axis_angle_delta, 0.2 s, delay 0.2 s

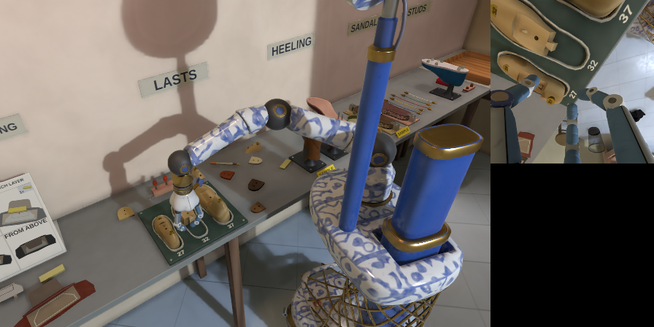R 152 622 109, 1 8 -100, -96 -28 -4, 50, tips 0 -64 147, 15 9 146, -15 9 147. Base. Camera -657 620 922, 78 -20 -59, -29 -96 -5

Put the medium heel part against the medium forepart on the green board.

position: 0.0 0.1 3.0; rotation: -0.02 0.00 -1.00 2.9; gripper: 5.0; index: 0.0 0.0 0.0; middle: 0.0 0.0 0.0
base: 0.0 0.0 0.0
